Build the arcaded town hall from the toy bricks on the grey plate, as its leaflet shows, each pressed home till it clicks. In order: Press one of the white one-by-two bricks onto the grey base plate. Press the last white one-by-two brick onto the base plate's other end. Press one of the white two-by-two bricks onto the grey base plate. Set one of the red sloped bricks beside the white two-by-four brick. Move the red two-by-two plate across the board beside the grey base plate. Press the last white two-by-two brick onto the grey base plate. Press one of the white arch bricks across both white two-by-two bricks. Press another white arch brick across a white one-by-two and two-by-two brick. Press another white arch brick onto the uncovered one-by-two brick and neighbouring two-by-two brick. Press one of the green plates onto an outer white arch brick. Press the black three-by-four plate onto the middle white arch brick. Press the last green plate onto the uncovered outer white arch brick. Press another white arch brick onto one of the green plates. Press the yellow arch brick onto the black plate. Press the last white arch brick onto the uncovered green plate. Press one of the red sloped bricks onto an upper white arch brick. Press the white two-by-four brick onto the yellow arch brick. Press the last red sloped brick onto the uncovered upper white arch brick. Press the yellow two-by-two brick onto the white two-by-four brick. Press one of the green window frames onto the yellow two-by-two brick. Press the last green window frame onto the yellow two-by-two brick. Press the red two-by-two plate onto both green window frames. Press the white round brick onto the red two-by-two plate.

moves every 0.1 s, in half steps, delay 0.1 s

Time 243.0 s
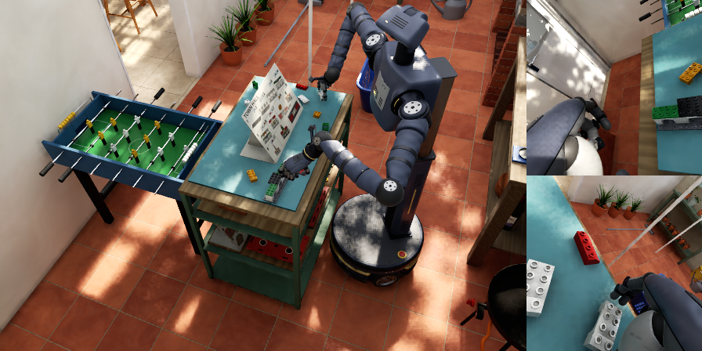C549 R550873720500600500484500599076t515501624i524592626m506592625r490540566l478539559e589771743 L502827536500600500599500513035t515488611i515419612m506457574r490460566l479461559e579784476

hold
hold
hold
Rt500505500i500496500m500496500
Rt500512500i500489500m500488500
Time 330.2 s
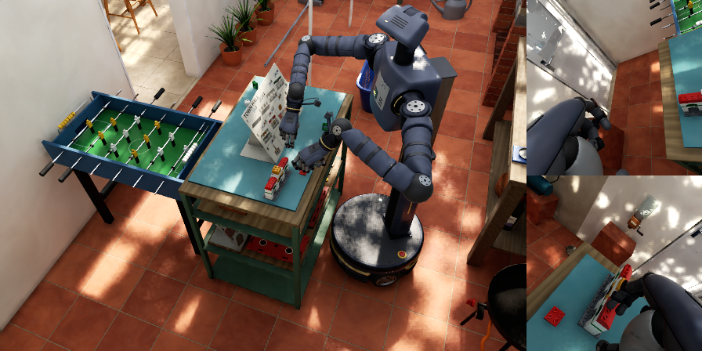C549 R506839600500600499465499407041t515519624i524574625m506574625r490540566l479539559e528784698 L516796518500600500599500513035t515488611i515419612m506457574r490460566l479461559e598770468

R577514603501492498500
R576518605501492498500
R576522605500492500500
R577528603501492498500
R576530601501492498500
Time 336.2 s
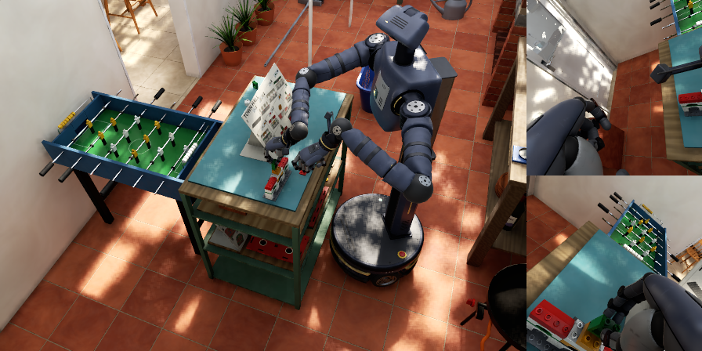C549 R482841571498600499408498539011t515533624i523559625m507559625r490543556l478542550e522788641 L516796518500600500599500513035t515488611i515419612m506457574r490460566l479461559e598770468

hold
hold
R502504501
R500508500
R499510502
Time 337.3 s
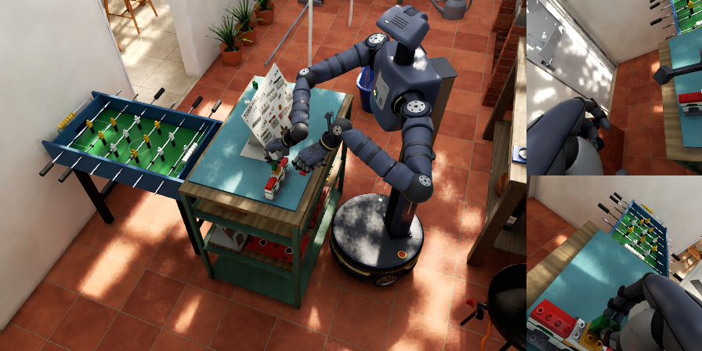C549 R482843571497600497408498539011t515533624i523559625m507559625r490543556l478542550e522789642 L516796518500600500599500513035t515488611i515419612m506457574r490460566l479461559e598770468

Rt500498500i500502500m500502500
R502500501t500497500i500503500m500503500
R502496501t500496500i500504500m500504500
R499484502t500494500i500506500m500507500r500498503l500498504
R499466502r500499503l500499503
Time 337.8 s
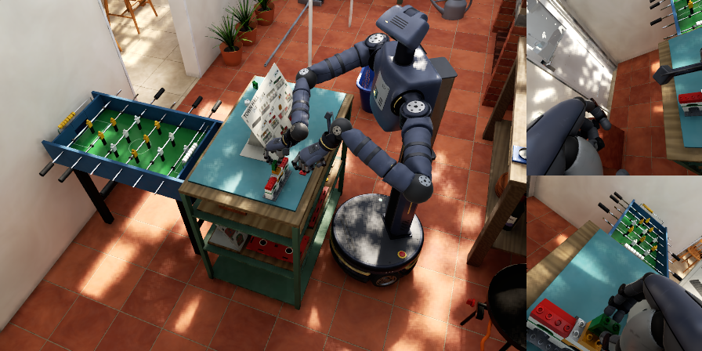C549 R482842571497600498408498539020t515529624i524564625m507563625r490543556l478542551e522789642 L516796518500600500599500513035t515488611i515419612m506457574r490460566l479461559e598770468

R500446500r500498506l501498506
R500426500t500499500r500499504l500499502e488442501
R500406500l500500502e487420498
R500392500r500500502l500500502e491410500
R502388501r500500502e496402498 Le501500498
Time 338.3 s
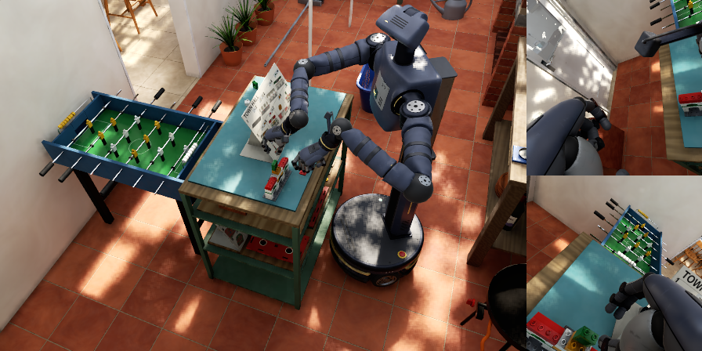C549 R482822571497600497408498539028t515525624i524568625m507568625r490541562l478540556e520777642 L515796518500600500599500513035t515488611i515419612m506457574r490460566l479461559e598770468

R502390501r500500502e503406499
R500402500r500500502l500500502e507422494
R500418500r500500502e510432494
R500440500l501500501e509450495
R500458500r500499501
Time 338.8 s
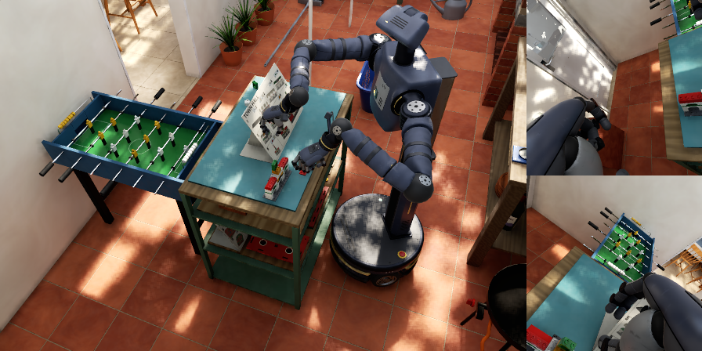C549 R482796571497600498408498539028t515525624i524568625m507568625r490541565l478540559e521754642 L516796518500600500599500513035t515488611i515419612m506457574r490460566l479461559e598770468

R499480502l501499501
R499494502
hold
hold
B500500501
B500500511
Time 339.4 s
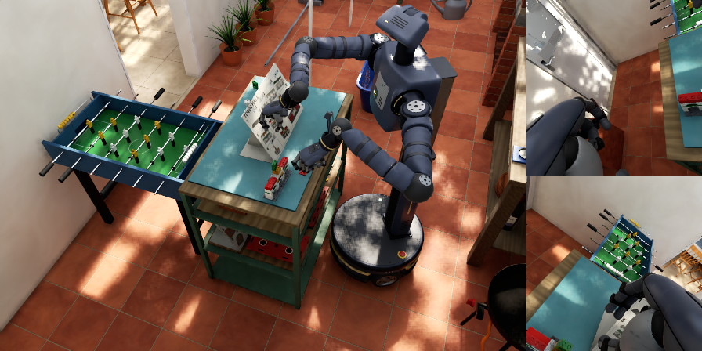C549 R482792571497600497408498539028t515525624i524568625m507568625r490540566l479539560e521750642 L516796518500600500599500513035t515488611i515419612m506457574r490460566l479461559e598770468

B500500529
R502500496 L502500496 B500500546
L505500494 B500500554
B500500552
B500500541
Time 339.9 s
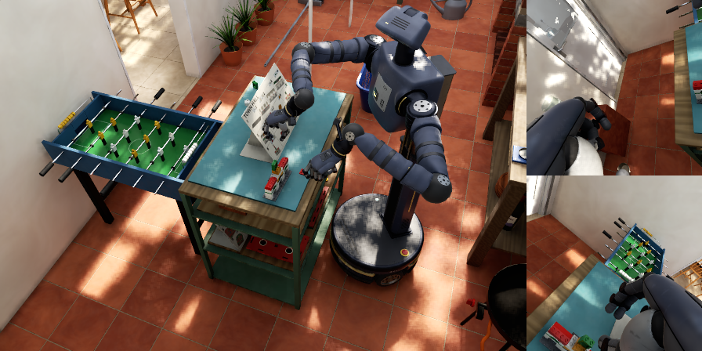C549 R488792554497600497404498527028t515525624i524568625m507568625r490540566l479539560e518750629 L527796505500600500597500524035t515488611i515419612m506457574r490460566l479461559e615770466

B500500523
hold
R494500508 L494498508
hold
hold
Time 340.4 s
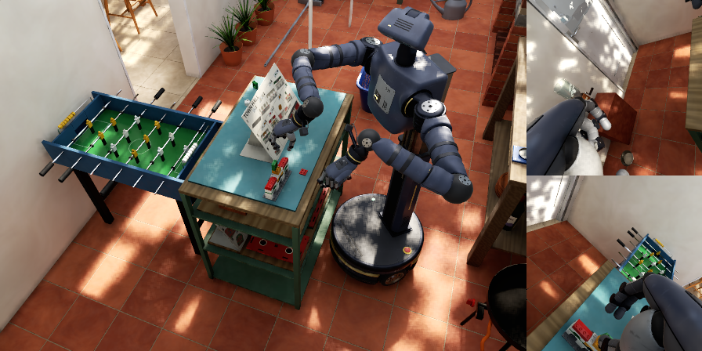C549 R492792543497600497402498520028t515525624i524568625m506568625r490540566l479539560e516750620 L536796498500600500595500532035t515488611i515419612m506457574r490460566l479461559e627770466

L502500496
hold
hold
L498500504
hold
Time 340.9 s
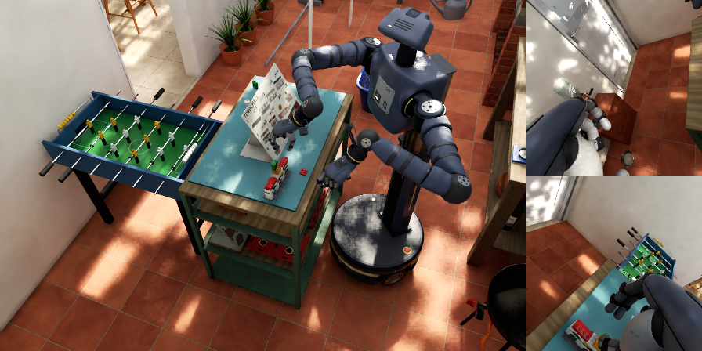C549 R493792543497600497402498520028t515525624i524568625m507568625r490540566l479539560e516750621 L536796498500600500595500532035t515488611i515419612m506457574r490460566l479461559e626770466

hold
R501502498 L501502498
R500510500e500510500 L501510498e500510500
R500522500e500522500 L500522500e500522500
R499532502e500532500 L499532502e500532500
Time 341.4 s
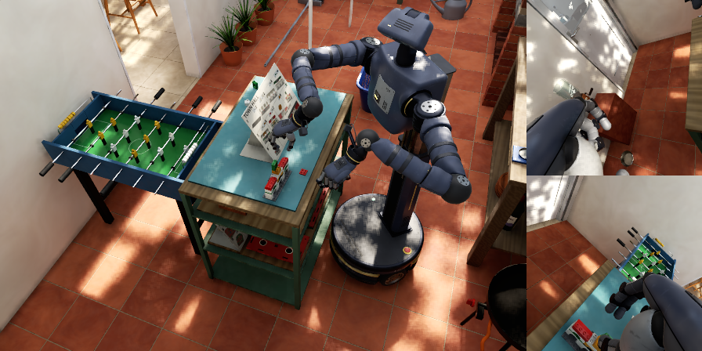C549 R492793543497600497402498520028t515525624i524568625m507568625r490540566l479539560e516751621 L536797498500600500595500532035t515488611i515419612m506457574r490460566l479461559e626770466

R499542502e500540500 L499540502e500540500
R500550500e499548502 L500550500e502546501
R500550500e498548499 L500552500e503546499
R500542500e500542500 L502542501e502540501
R500540500e500540500 L502540501e502540501
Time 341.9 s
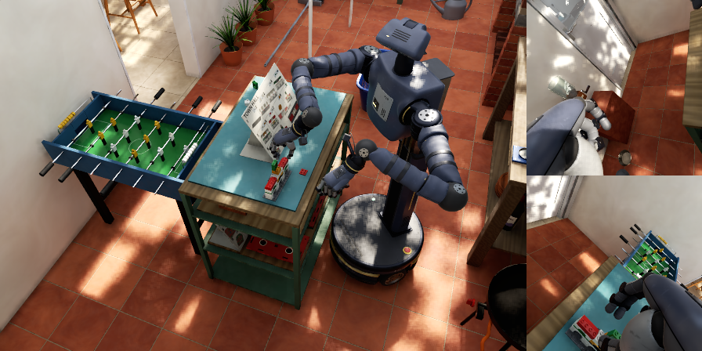C549 R492806543498600497402498520028t515525624i524568625m507568625r490540566l479539560e516763621 L535809498500600500595500532035t515488611i515419612m506457574r490460566l479461559e626781466

R502538501e500538500 L502538501e500540500
R502534501e500536500 L500536500e500538500
R500534500e500536500 L500534500e500536500
R500534500e500536500 L500534500e500534500
R500534500e500536500 L500534500e500534500
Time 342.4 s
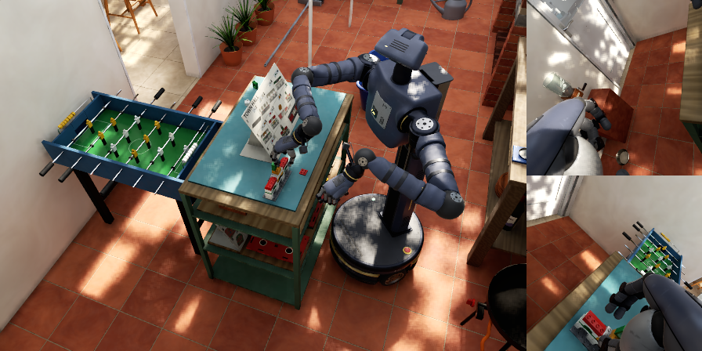C549 R492816543497600497402498520028t515525624i524568625m507568625r490540566l479539560e516773621 L536819498500600500595500532035t515488611i515419612m506457574r490460566l479461559e626792466

R499534502e500534500 L500534500e500534500
R499536502e500536500 L499536502e500536500
R500536500e500536500 L499536502e500538500
R500532500e500534500 L500532500e500534500
R500532500e500532500 L502532501e500532500
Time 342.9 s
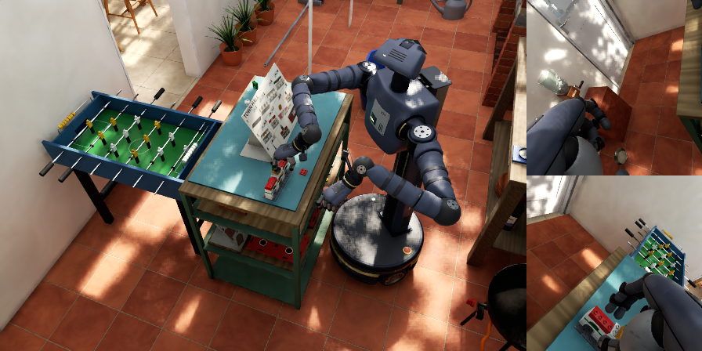C549 R492826543497600497402498520028t515525624i524568625m507568625r490540566l479539560e516783621 L535829498500600500595500532035t515488611i515419612m506457574r490460566l479461559e626802466

R502532501e500532500 L502532501e500532500
R502532501e500532500 L500532500e500532500
R499532502e500532500 L500532500e500532500
R499532502e500534500 L500532500e500534500
R500526500e502532501 L500526500e497534501
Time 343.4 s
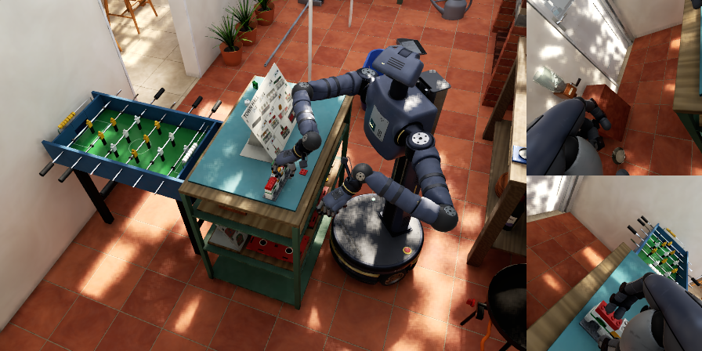C549 R492835543497600497402498520028t515525624i524568625m507568625r490540566l479539560e516792621 L536838498500600500595500532035t515488611i515419612m506457574r490460566l479461559e626811466

R500518500e503522499 L500516500e496528500
hold
L499500502
hold
hold
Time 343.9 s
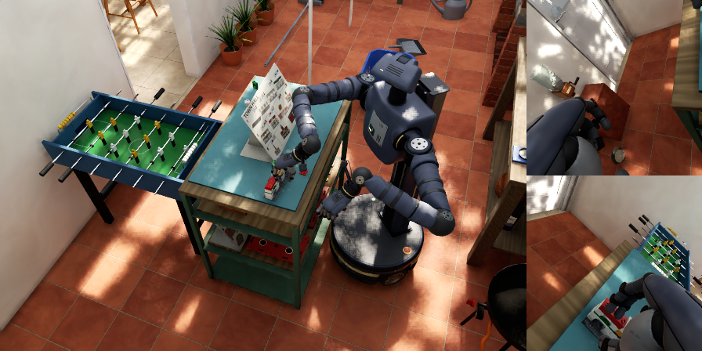C549 R492839543497600497402498520028t515525624i524568625m507568625r490540566l479539560e516797621 L535842498500600500595500532035t515488611i515419612m506457574r490460566l479461559e626816466

hold
Ri500501500
Rt500496501i499507502m499495497
Rt500484502i497519503m499483484
Rt500471501i495528501m499477467
Rt500468498i495529497m500482456
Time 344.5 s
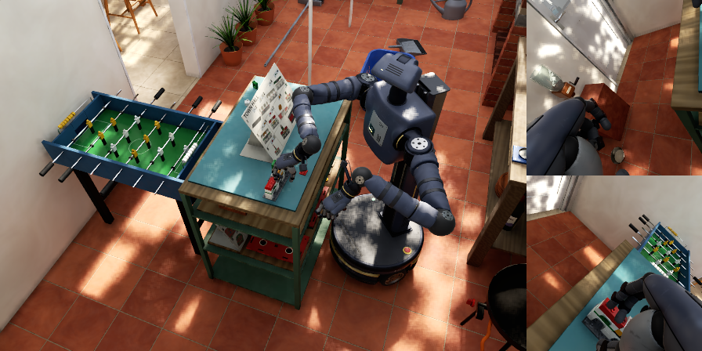C549 R492839543497600497402498520038t515516626i522581628m506556616r490540566l479539560e516797621 L535842498500600500595500532035t515488611i515419612m506457574r490460566l479461559e626816466

Ri494519496m501492469
Rt501489497m501500484
Rm500500494
hold
R500496500t500509501i500495501
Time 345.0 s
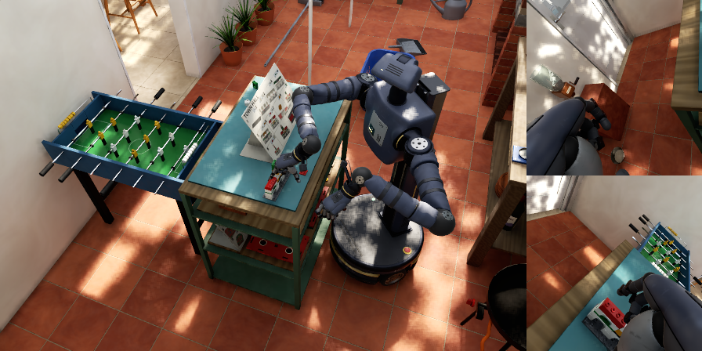C549 R492839543497600497402498520071t515488623i515605624m506544576r490540566l479539560e516797621 L535842498500600500595500532035t515488611i515419612m506457574r490460566l479461559e626816466

R500480500t500517501i500488501
R499458506i500488501e507466503
R497436525500504500500t500512500i500491499e508446521 L502500501
R493418548500508500500t500507500i500490499e505438536
R489412570500510500500t500508500i500496500l500500499e506428558
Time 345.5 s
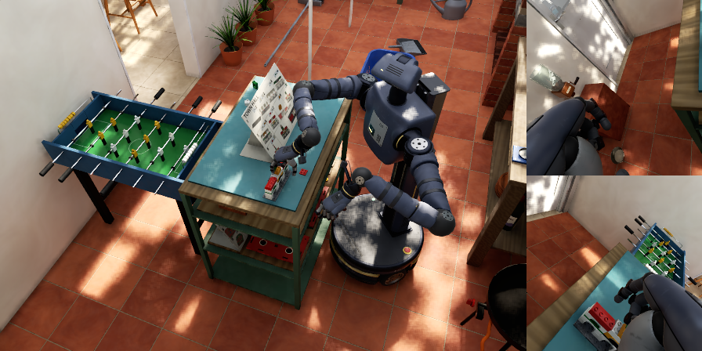C549 R492828547497600497402498522046t515506624i515590625m506543575r490540566l479539560e518790623 L536842498500600500595500532035t515488611i515419612m506457574r490460566l479461559e626816466

R484412590500510500500t500518499i500486500m501500497r500501498l500501498e510418576
R482418602501510498500t500504500i500495500m500500499r500501500l500501500e514424587
R482424607501510498500t500510499i501486499m500500498r500501498l500500499e521432590
R481432609501510498500t500492500i500504500m500500501r500500501l500500501e527438593
R480438612501510498500e531446592
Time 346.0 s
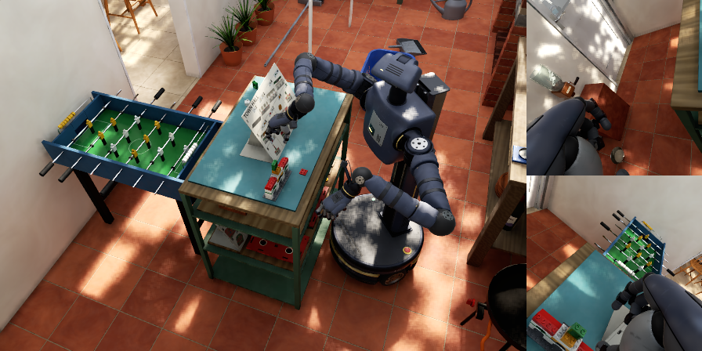C549 R487806573497600497405498531025t515519624i516575625m506543573r490541565l479539559e521770644 L536842498500600500595500532035t515488611i515419612m506457574r490460566l479461559e626816466

R480444617503510499500e529460593
R480452621503510499500e522480593
R479460623500510500500e531482592
R478468625500512500500e534490591
R478472625503512499500e527506588
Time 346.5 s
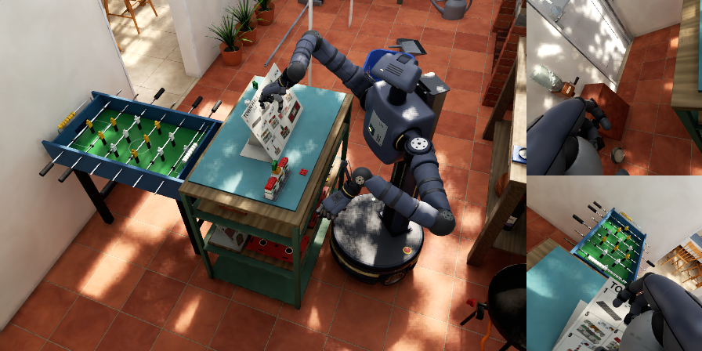C549 R482792606498600497408499540037t515511624i515583625m506543574r490541566l479539560e529761670 L535843498500600500595500532035t515488611i515419612m506457574r490460566l479461559e626816466

R477480627503510499500e521518585
R477488628503510499500e521526585
R478494629500510500500e523532582
R478502629500510500500e523536577
R479508627503510499500e524540571
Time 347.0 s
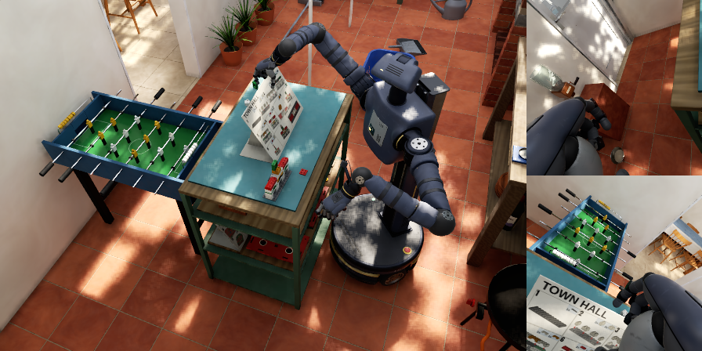C549 R476789641498600498413500549037t515511624i515583625m506543574r490541566l479539560e536766694 L535842498500600500595500532035t515488611i515419612m506457574r490460566l479461559e626816466

R477516627503512499500e524544567
R478524625500512500500e524548562
R478530625500510500500e525552559
R479536623502510501500e522558552
R480542621503510499500
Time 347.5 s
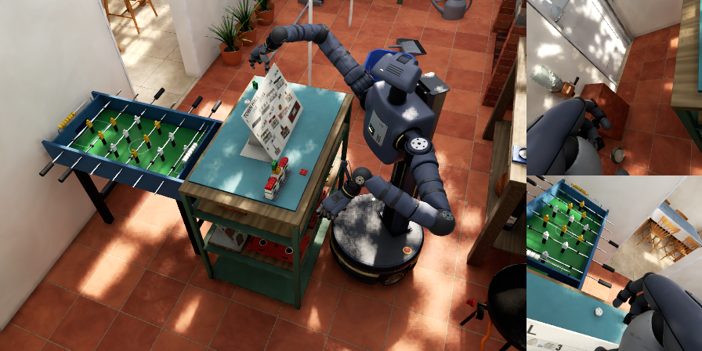C549 R470795676499600498418500557037t515511624i515583625m506543574r490541566l479539560e543779713 L536842498500600500595500532035t515488611i515419612m506457574r490460566l479461559e626816466

R479548618503510499500
R479556614502512501500
R480562612502512501500
R481568610500510500500
R482572607500510500500
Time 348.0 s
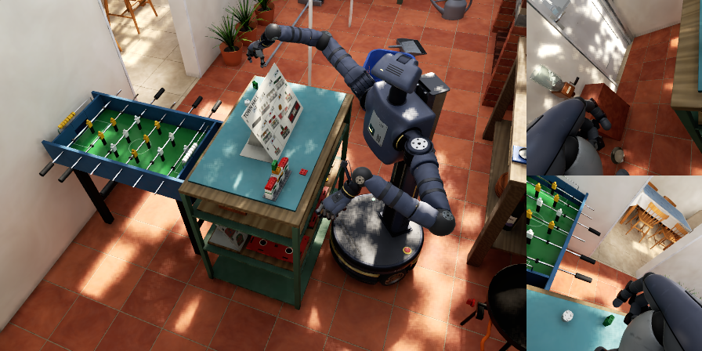C549 R464810708499600499424500565037t515511624i515583625m506543574r490541566l479539560e549795724 L536842498500600500595500532035t515488611i515419612m506457574r490460566l479461559e626816466

R485578601502510501500
R483584596502510501500
R483590592502512501500
R486594586502512501500
R487602578500510500500
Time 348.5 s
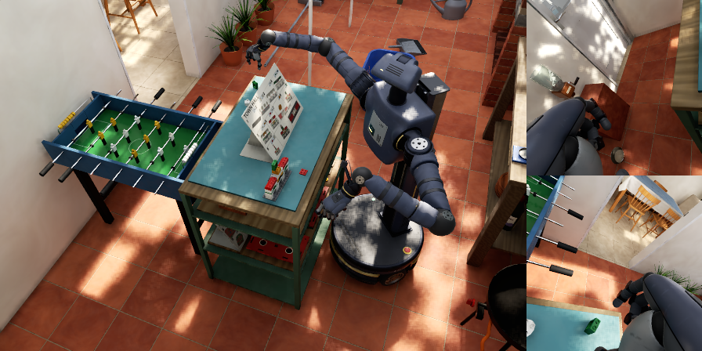C549 R460833736500600500431500573037t515511624i515583625m506543574r490541566l479539560e554808729 L536842498500600500595500532035t515488611i515419612m506457574r490460566l479461559e626816466

R488606567500510500500
R490602548502510501500
R493590530502508501500
R497570512
R499546502
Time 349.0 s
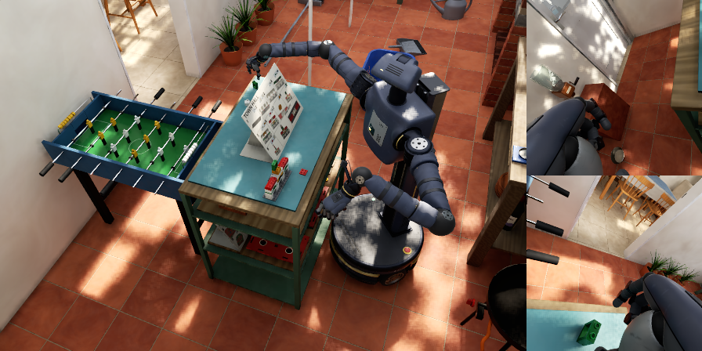C549 R458860750501600500438500578037t515511624i515583625m506543574r490541566l479539560e554812730 L535842498500600500595500532035t515488611i515419612m506457574r490460566l479461559e626816466

R501524498
hold
hold
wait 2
R501526498t500506500i500495500
R502548496
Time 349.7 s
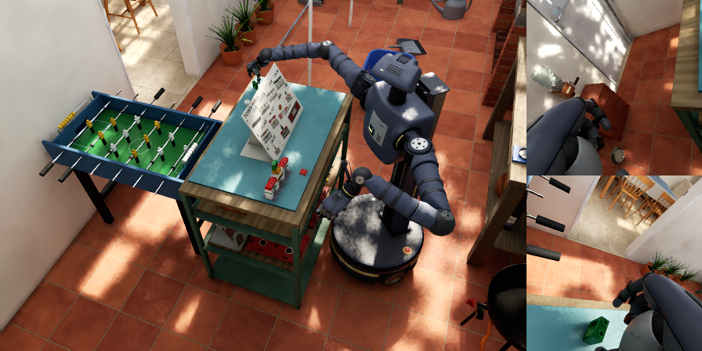C549 R458864750500600500437500578037t515511624i515583625m506543574r490541566l479539560e554813730 L536842498500600500595500532035t515488611i515419612m506457574r490460566l479461559e626816466

R502544496500502500500i500495500
R499526497t500503500i500497500
Rt501510499i501490499m500500498r500500498l500500498
R500500500t500501500i500497500m500500501r500499500l500499500
Rt500508499i500491499m500500499r500500499l500500499
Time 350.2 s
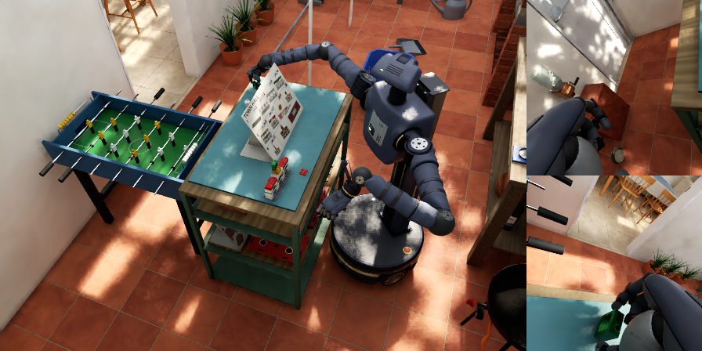C549 R458873749500600500438500579026t515519624i515575625m506543573r490541566l479539559e554813729 L535842498500600500595500532035t515488611i515419612m506457574r490460566l479461559e626816466

Rt499496501i499504501m500500501r500500501l500500501
Rt499501501i499498501
Rt500508501i500491501
Rt500512500i501487500
Rt500511500i500492499
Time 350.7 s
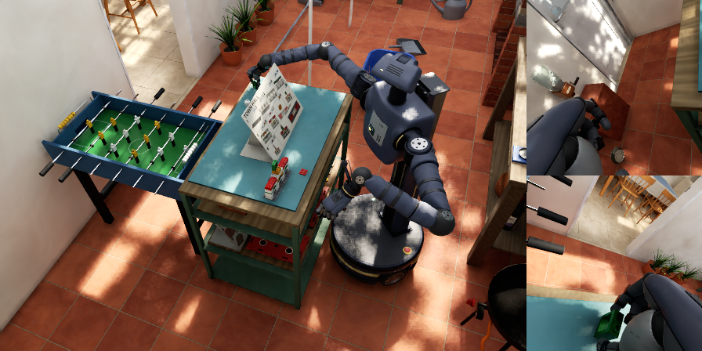C549 R458873749500600500438500579019t515523625i515570626m506543574r490540566l478539559e554813729 L536842498500600500595500532035t515488611i515419612m506457574r490460566l479461559e626816466

Rt500507498i501490497
Rt501518494i503479492m500500498r500500498l501500498
R500498500t503527490i505471489m500500497r500500497
R500484500t503530489i505471488m500500497l501501497
R500464500500498500500t504533487i506470487m500500497r500500497
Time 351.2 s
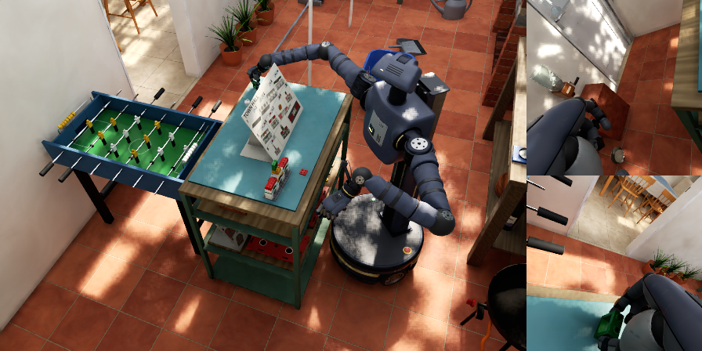C549 R458873749500600500438500579015t515525625i515565625m506543572r490540564l479539558e554813729 L536842498500600500595500532035t515488611i515419612m506457574r490460566l479461559e626816466

R500438496500492500500t504533487i505469486m500500497r500500497l501500498
R503414488500486500500i503468486m500500497l500500498
R507398472500478500500i506468486m500500497r500500497l500500498
R508390455500472500500
R510390443500468500500m500500497r500501497l500501498
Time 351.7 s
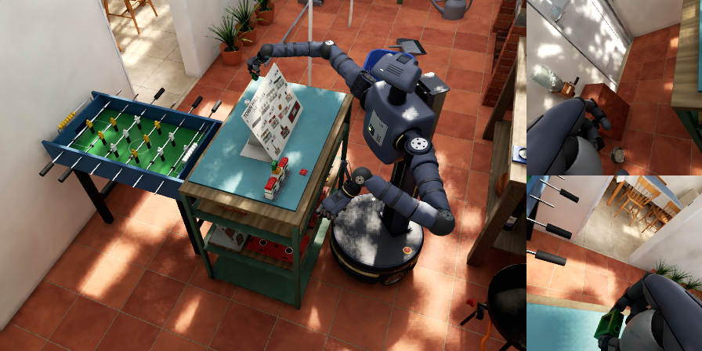C549 R458854746500600500430500572014t515526624i515565625m506543568r491540560l479540555e557813731 L536842498500600500595500532035t515488611i515419612m506457574r490460566l479461559e626816466

R510394432498468499500
R511400426499470497500
R512406419501470498500t504532488i506469487m500501498r499501498l500501498
R514412414500468500500
R516416410500468500500
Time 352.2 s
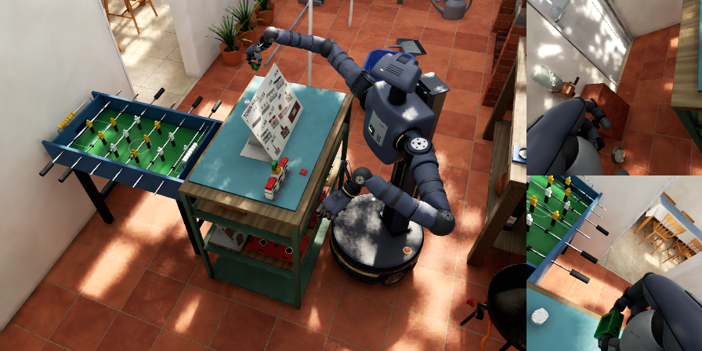C549 R461826727500600500412500548014t515526624i515565625m507544564r490541557l479541552e555810730 L536842498500600500595500532035t515488611i515419612m506457574r490460566l479461559e626816466

R515420403498468499500e478464485
R515426399498468499500m500501499r500502500e477458483
R516432397500470500500e478458481
R518438393500470500500e477458478
R519444390498470499500e474458475
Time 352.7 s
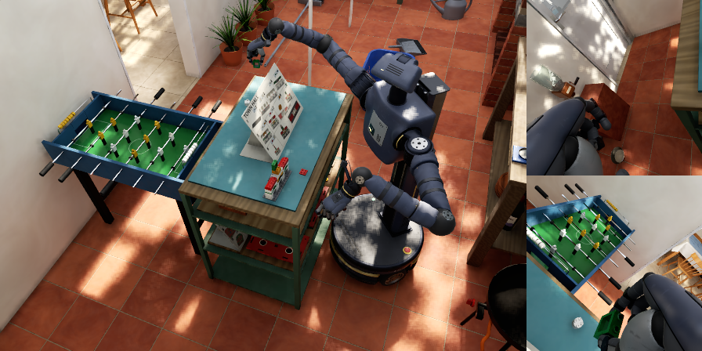C549 R466804701500600501402500520015t515526624i515565626m507545563r490543556l478542551e550800726 L536842498500600500595500532035t515488611i515419612m506457574r490460566l479461559e626816466

R518452387498468499500e474460472
R518460382498468499500t503531488i506470487e473458467
R519468381500470500500e474460466
R520476379500470500500e473462463
R520482379498468499500e472468462
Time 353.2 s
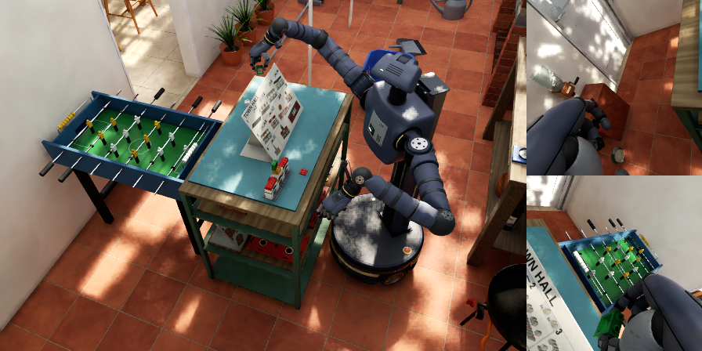C549 R471792669500600501400500490015t515526624i515565625m507545562r490543556l478542551e542789718 L536842498500600500595500532035t515488611i515419612m506457574r490460566l479461559e626816466

R520492379498468499500e471470459
R521502377500470500500e470472457
R521510377500470500500t503532488i506469487e469478454
R521516377498468499500e468482451
R519526381498468499500e469486450
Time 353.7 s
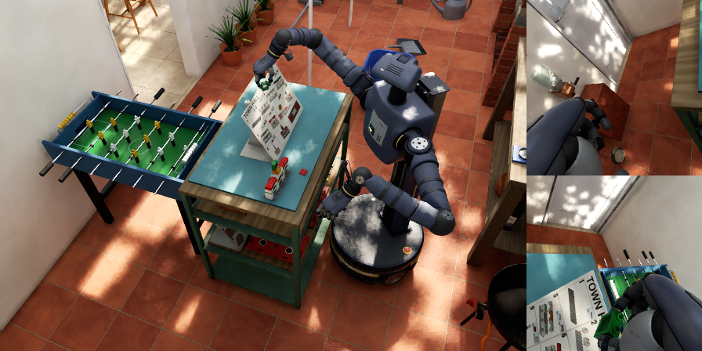C549 R476790635500600501408500461015t515526624i515565626m507545562r490543556l478542551e534780705 L536842498500600500595500532035t515488611i515419612m506457574r490460566l479461559e626816466

R518534382498470499500e467492449
R519544385498470499500e466498446
R518550389497468501500e466504446
R518558393499468502500e465510443
R519566396500470500500e464516441
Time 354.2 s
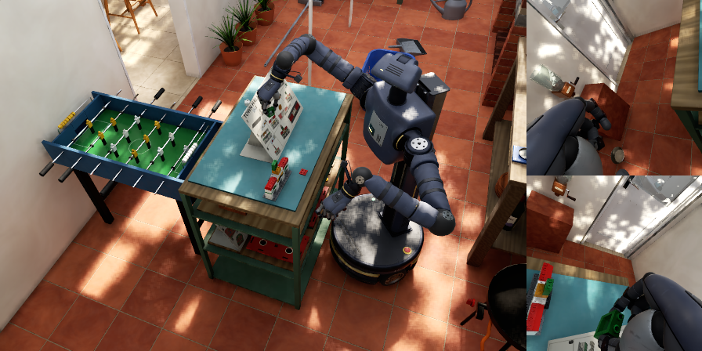C549 R482801602500600501423501436015t515526624i515565626m507545562r490543556l478542551e524778690 L536842498500600500595500532035t515488611i515419612m506457574r490460566l479461559e626816466

R516574401498470499500e466522442
R515580408497468501500
R514588416497468501500
R512594428498472499500
R507594452500478500500e477544469
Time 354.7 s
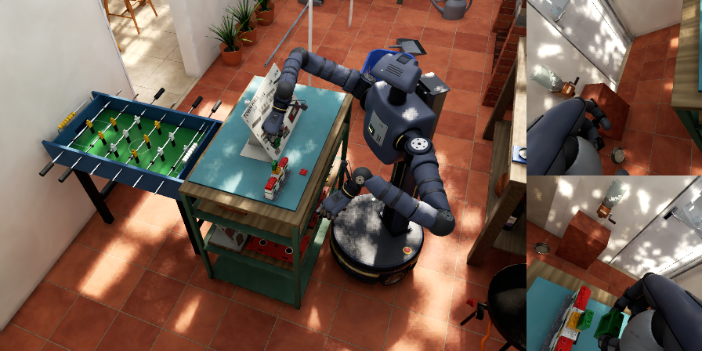C549 R486822575500600500446500416015t515526624i515565626m507545562r490543556l478542551e515785674 L536842498500600500595500532035t515488611i515419612m506457574r490460566l479461559e626817466

R503588475499484502500e485538486
R502568492e491530500
R502546501e495520502
R501522503
R499508502
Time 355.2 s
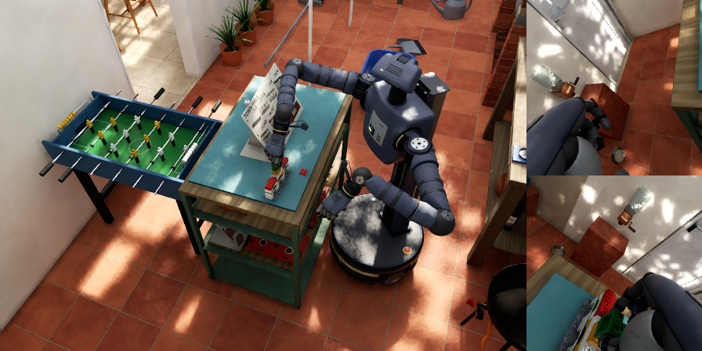C549 R487843568500600500457500410015t515526624i515565626m507545562r490543556l478542551e511795669 L535842498500600500595500532035t515488611i515419612m506457574r490460566l479461559e626816466

hold
hold
R495500502
R492502503500498500500
R495504502
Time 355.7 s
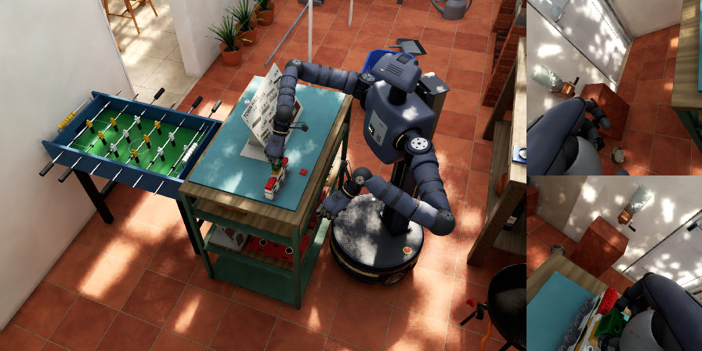C549 R487844568500600500457500410015t515526624i515565626m507545562r490543556l478542551e511795670 L536842498500600500595500532035t515488611i515419612m506457574r490460566l479461559e626816466

R499504502
R500506500
R500508500
hold
hold
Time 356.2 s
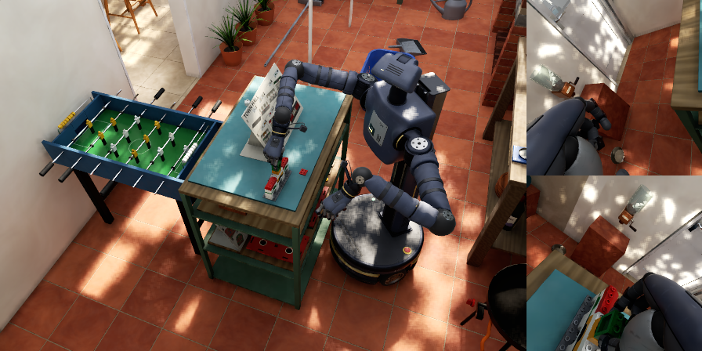C549 R486845569500600500457500410015t515526624i515565626m507545562r490543556l478542551e510796670 L536842498500600500595500532035t515488611i515419612m506457574r490460566l479461559e626816466

R500508500
R499514502
R499518502
R499520502
hold
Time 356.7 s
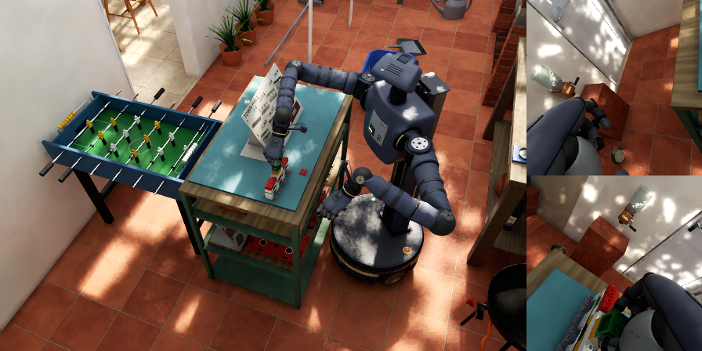C549 R486846569499600500457499410015t515526624i515565625m507545562r490543556l478542551e510797670 L536842498500600500595500532035t515488611i515419612m506457574r490460566l479461559e626816466

R499518502501500498500
hold
hold
R499508502t501517495i503483495
R500500500t500499500i500499500
R500498500t500498500i500501500
